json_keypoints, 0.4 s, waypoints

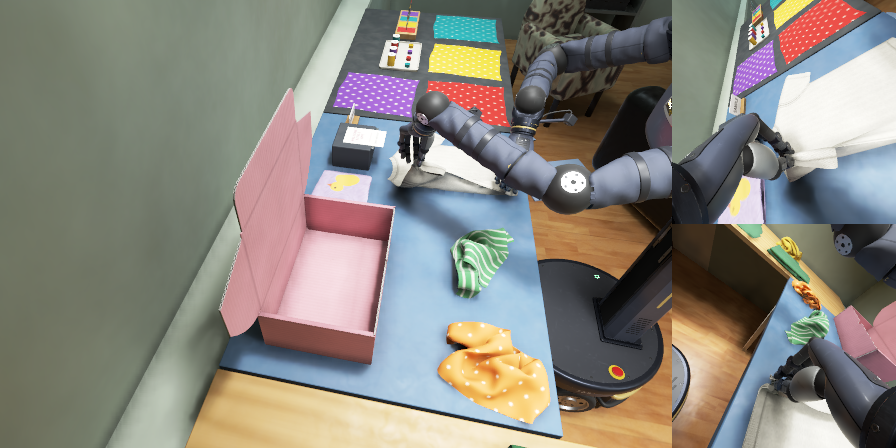R 404 53 838, 0 10 -100, 5 99 10, 0, tips 14 39 125, 22 52 126, 2 48 124, -13 47 122, -28 49 110. L 659 65 891, -3 10 -99, -30 95 10, 0, tips 15 -38 125, 22 -51 126, 9 -51 127, -12 -47 122, -28 -49 110. Base. Camera 654 964 1588, 17 -66 -73, -97 -24 -1
{"right": {"points": [403.3, 41.3, 956.9, 403.4, 43.3, 836.5, 404.4, 63.2, 838.5], "thumb": [14.3, 39.4, 125.1], "index": [21.5, 51.8, 126.1], "middle": [2.1, 48.2, 124.4], "ring": [-12.6, 46.8, 121.5], "little": [-27.7, 48.9, 109.5]}, "left": {"points": [662.4, 52.5, 1010.3, 656.0, 74.0, 892.0, 661.9, 55.0, 889.9], "thumb": [15.0, -38.3, 124.9], "index": [22.2, -50.7, 125.8], "middle": [8.5, -51.3, 126.7], "ring": [-12.4, -47.1, 121.9], "little": [-27.8, -49.1, 109.5]}, "base": [0.0, 0.0, 0.000]}

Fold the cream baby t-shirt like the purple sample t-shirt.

{"right": {"points": [402.8, 31.0, 955.3, 402.9, 36.8, 835.1, 403.9, 56.7, 837.7], "thumb": [20.5, 80.2, 101.8], "index": [18.6, 26.9, 114.2], "middle": [4.7, 39.1, 119.2], "ring": [-12.5, 47.7, 121.6], "little": [-27.6, 49.3, 109.5]}, "left": {"points": [663.3, 26.6, 1005.8, 655.6, 50.5, 888.0, 661.2, 31.4, 885.5], "thumb": [20.0, -79.2, 102.7], "index": [18.6, -26.9, 113.9], "middle": [4.6, -37.9, 119.4], "ring": [-12.4, -47.8, 121.9], "little": [-27.7, -49.1, 109.5]}}
